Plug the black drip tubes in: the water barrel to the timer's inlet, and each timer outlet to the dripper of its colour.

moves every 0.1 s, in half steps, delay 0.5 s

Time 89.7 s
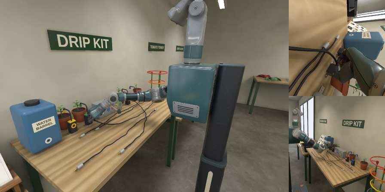C518 R408617466442573536454508411004t518532607i519558608m506543574r490540566l479539559e524579489

R491500513471500514500t500512494i502488494m500500497r500500497
R489500513469500517500t500513493i501487493m500500497r500500497l500500498
R491500511467500517500m500500497r500501497l500500498
R492500508471500514500m500500497
R491500507493502504500i503486492m500500497l500501498
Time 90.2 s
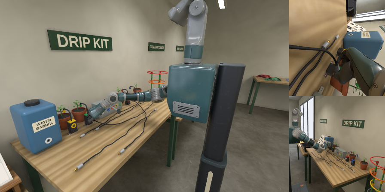C518 R407617467440573532454502411003t519533606i519559607m506543570r490540562l479539556e525580489

R493500504517502493500
R493498504532500487500m500501499r499501499
R493500506533500485500
R494500508522502490500i503487493m500501499r500501499l500501499
R494500508509502495500
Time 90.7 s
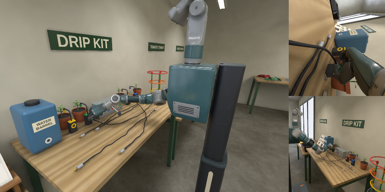C518 R405616468431571513456474414003t518534606i518559608m506543565r491540558l479539553e528584487

hold
Rr499502499l500501500
hold
R501502502t499510495i495489494r500501500
R502500499t500503499i498497499r501499500
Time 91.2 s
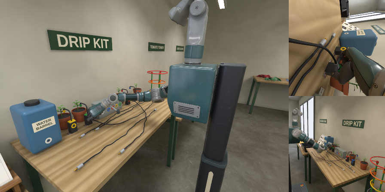C518 R404616469438573529454496411003t520534606i523558607m506545563r490542557l478541551e524579489

R504496499t501499500i502500500l500499500
R506486498t501498500r500499500
R511476495502500499500t500497500i502501499
R520464490504500499500t500497500i501501499
R528456488506500498500t499496500i499504499m500499503r500499502l501499502e511482524
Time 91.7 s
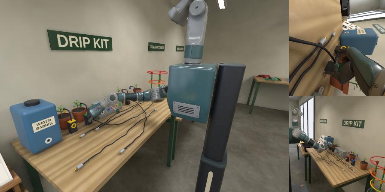C518 R404616469438573529454496411003t518534606i521559607m506545562r490543556l478542551e524579489

R526460491i496505500m500499506r500499506l501499503
R518470491501500498500i494504501l501498504
R512484492501500498500t499500501i495502501m500500506l501499505
Rm500500506r500500502
Rt499500500i498500500m500500505r500500502l500500503
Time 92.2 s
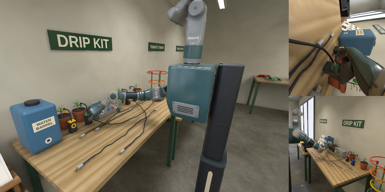C518 R407611468439573530454498411007t519530606i526561607m506545562r490542556l478541551e526577493

Ri498500500r500500502
Rr500500502l500500502
Rr500500502
R501500496t500501500
R496510495502500499500t500504499i500496498
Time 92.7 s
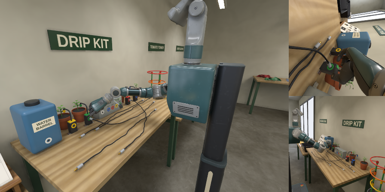C518 R411606467439573532454500411011t518528607i520566608m506543572r490541563l479539557e527575495

R494524493505498496500t500502500i500498500
R490538493509498495500t500504498i500495498m500500499r500500499l500500499
R490544493509500495500t500499501i500501501m500500501r500500501l501500500
R494542493t500499501m500500501
R498532494504500499500l500500501
R501518498
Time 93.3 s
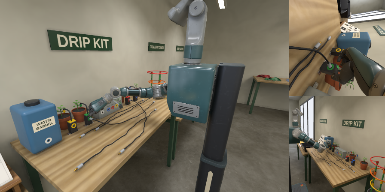C518 R410607467440573532454501411008t517530606i518564607m506543574r490541566l479539560e526575494

hold
R501502498
hold
hold
hold
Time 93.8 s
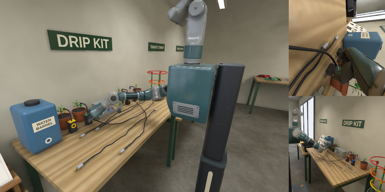C518 R408617466442573536455507411009t517530607i518564608m506543574r490541566l479539560e524578491

R499494498489500505500t500503500i500497500
R499492498480500510500t500505500i500495500
R502494501484500509500i500495500
R501498498t500498500i501495500
Rt500500499i500498499r500500499l500500499
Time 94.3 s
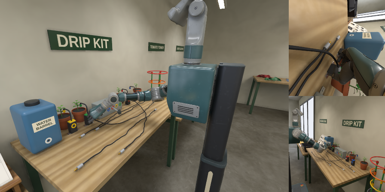C518 R408618466442573536455507411009t517530607i518564608m506543574r490541566l479539560e524578491

Rt501507496i502493496m500500497r500500497l500500498
R498498499498500501500t501515492i502488492l501500497
R496498501t502517490i503485490m500500497r500500497
Rm500500497r500500497l501501497
Rt501517490i503484490m500500497
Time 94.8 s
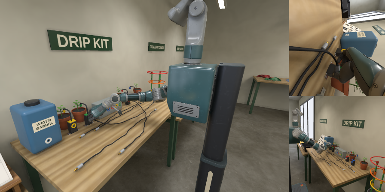C518 R408617466438573528455496411003t518532607i518558608m506543574r490541566l479539560e527579491

Rm500500497r499500497l500500498
Rm500500497r499500497l500500498
hold
R498498499m500500497r500501497l500501498
R497498497
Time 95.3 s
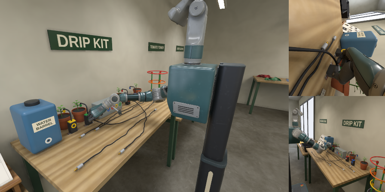C518 R408617466438573528455495411003t519533606i519558608m506543570r491541562l479540556e527579491

hold
R497498497m500501498r500501499l500501499
hold
hold
R497496503493500504500m500501499r500501499l500501499
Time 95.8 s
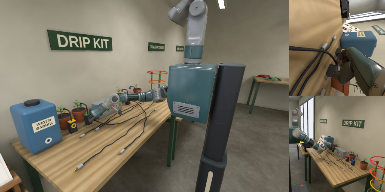C518 R408617466438573528455495411002t519533607i520558608m506544565r490541558l478540553e526579491

R496494507488500508500
R496496507490500507500
hold
Rt500512494i501489493
R494486502t500510496i501490495
Ri501491495
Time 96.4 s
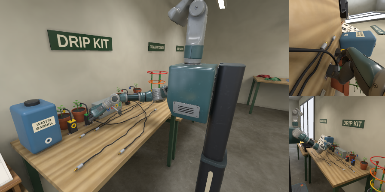C518 R408616466436573524455490411003t520534606i520558608m506545563r490543556l478542551e527580491

R491486505508502498500t499509497i501491496
R487486506513502494500t499506498i501494497
R486486508t499504500i500496499
Rt499502500i500497499
Rt498501501i499499500
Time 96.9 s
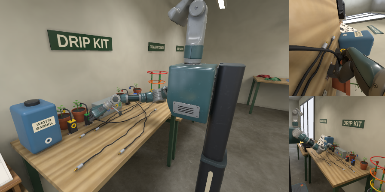C518 R408617466435573523455488411000t520541603i520551605m506545563r490543556l478542551e528581491

R486486508502502501500t499500501m500499501r500500501l501499501
Rt499499502i500500501m500499502r500500502l501499502
Rm500499504r500499503
Rt498498502i499501501m500499504r500499503l501499503
Ri499501501m500500504r500499503
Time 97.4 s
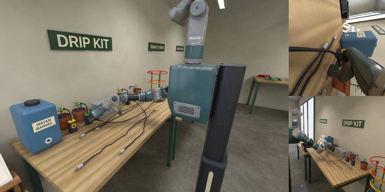C518 R408617466438574527455494411000t519541604i520551606m506545562r490543556l478542551e526579491

Rm500500503r500499503l500499503
R484486511497502505500m500500503
R483484513488502508500r500499502l500499502
R482484516484502511500m500500502
Ri500501502m500500502r500500501
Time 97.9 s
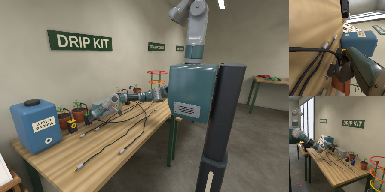C518 R408617466438574527455495411000t519540604i519552606m506544567r490542560l479541554e526579491

R482484516497502505500r500500501
Rl500500501
Ri499502502
R482486517504502501500
R479484520512502497500
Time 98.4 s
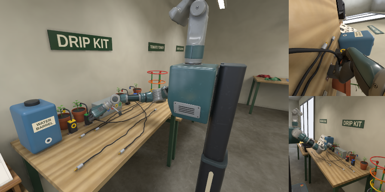C518 R408617466435573521456487411000t519540603i520552606m507543571r490540563l479539557e528581490

R477484521515502494500
R475484522512504497500t498498503m500500501
hold
Ri499501502
Rt498499502m500500499
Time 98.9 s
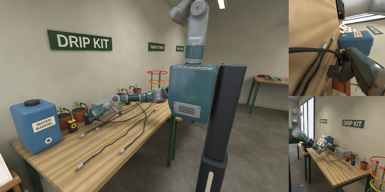C518 R408617466436573523456490411000t519540603i520552606m506543572r490540564l478539558e527580490

R477484521497502505500i499500501m500500498r500500499l501500499
R477484521490504507500
R477486523482504511500
R477486523479504512500i500499501m500500499r500501499l500501499
R477486523484504511500t499501502i500498501m500500498r499501498l500501498
R477486523501504502500t499501501m500500497r500500497l500500498
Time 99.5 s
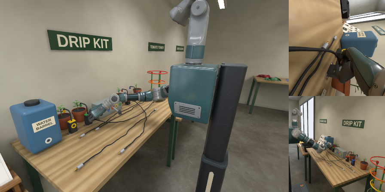C518 R408617466438574527456495411000t519540603i520552606m507543572r490540564l478539558e526579490

R477488523512504497500m500500497r500500497l500500498
Rm500500497l500501498
Rt499501502r500501498
Rt499500502i500499501m500501499
hold
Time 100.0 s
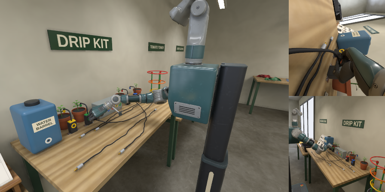C518 R407617466433572517456480412000t519541603i520552605m507544569r490541561l479540556e528582490

R477488523506502500500
R477490521515502494500r500500501
R479490520515502494500
R479490520499502502500r499500500e488486503
R484490517488502508500t498500501
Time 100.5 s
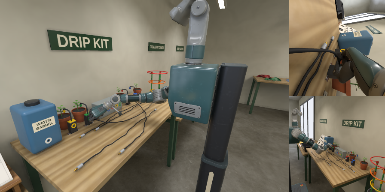C518 R408617466435573521456486412000t519541603i520552605m507544566r490542558l478541553e527581490

R489488513490502507500t498501500i500498500m500500501
R500486500m500499502r500500501l501499501
Ri500498499m500499503r500500502l501499502
Rr500500503
Rm500500503l500500502
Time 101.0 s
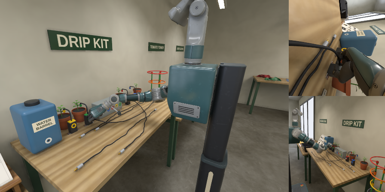C518 R405618469436573523455489411000t519539606i519555609m507545566r490542559l478541553e526579490

R500490500t499500500i500498498r500500502
R500496500t499497500i499502498r500500502l500500502
R502498499t499493500i499506498m500500505r500500502
Rt500492501i499508498r500500502l500500502
R503498495t500494500i500506498m499500506r500500502
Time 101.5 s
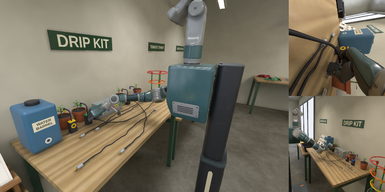C518 R405618469435573522455487412000t518539606i519555610m507543568r490541561l479540555e526580490

R511496489505500496500i500504499
R520494482509500493500i500501500m500500501r500499501l501499501
R521492480511500495500r500499501
R519494480509500495500i500499500
hold
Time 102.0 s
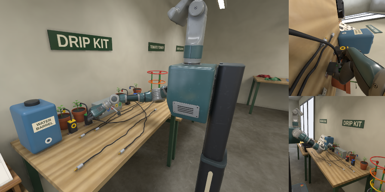C518 R405618469434572522455486412008t518531607i518564608m506543573r490541564l478540558e526580490

hold
R501500498
hold
hold
hold
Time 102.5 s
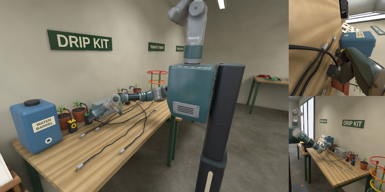C518 R409616466437573527455494411009t518530606i518565608m506543574r490540566l479539559e528579492

R499498498t500504500i500496500
R498498499502500499500t500505500i500495500
Ri500495500
Rt500501500i501495500
Rt500499499i500499499
Rt500504497i501495497m500500498r500500498l500500499
Rt501510495i502491495m500500497r500500497l500500497
Ri502491496m500500497r500500497l501500497
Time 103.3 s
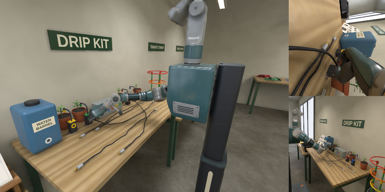C518 R409616466438573528455495411004t518533606i518561608m506543574r490540566l479539559e528579492

Rt501509496i502491496m500500497r500500497
Rt501510495i501490495m500500497r500500497l501501498
Rt501511495i501489494m500500497l500500498
Rt501512494i501488493m500500497r500501497l500500498
Rt501513493m500500497l500501498
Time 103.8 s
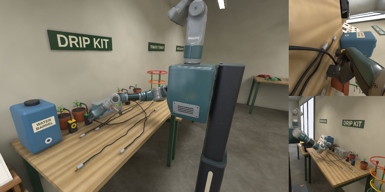C518 R409616466438573528455495411000t518536605i519556606m507543572r490540564l479539557e527578492

R496500499494500502500i503487492m500500497r500501498
R494500502491500505500t501512494i502488493r500501498l500501498
R492500502493502504500t501511495i502489494m500501498
Rt501510495i502490494r500501498l500501498
Rt500508497i500491495m500501498
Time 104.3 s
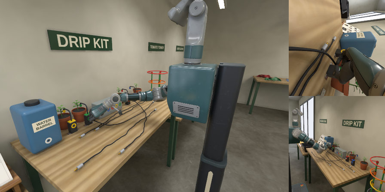C518 R409616466438573528455495411000t518537605i519555607m507543567r490541560l479539554e528579492

R496502501t500507497m500501499r499501499
Rt501505498i500492495m500501499
Rt500503500i501494497
R495504504508500498500t500500501i501497498m500500502r500500501l500500501
R491504507513500494500m500499503r500499502l501499502
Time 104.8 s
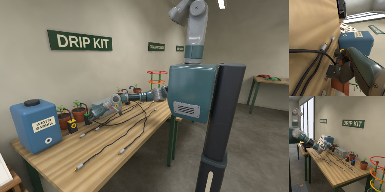C518 R408616466436573524454490412000t518538604i521555608m507544564r490542557l478541551e528579492

R491504507511500495500i501496498m500499504r500499503l501499503
Rm500499503r500499503l501499503
Rm500500503
Rt499502501r500500502
Ri500495498r500500501
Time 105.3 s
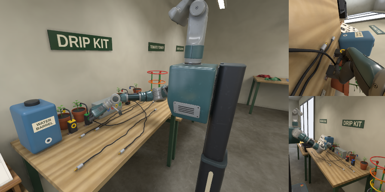C518 R408616466438573527455494411000t518538604i519555607m507545564r490542557l478541552e527578492

R492504508491500505500t500503501i501494498
R491504511482500509500i501494497
R491506511486502508500
Rt499501501i501495498
Ri501497500l500500501
Rm500500501r500500501
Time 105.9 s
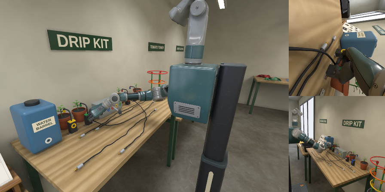C518 R408616466438573527455494411000t519538604i519555607m507544568r490541561l479540555e526578492

Rt499501501i500497500
R499506502509500495500i500499500r500500499
R503504497517500493500t500499500i500501500m500500499r500500499l500500499e494484510
R503504495513500494500t500498500
R503504497t500497501i500502500
R503502497502500499500t500496502i499503500
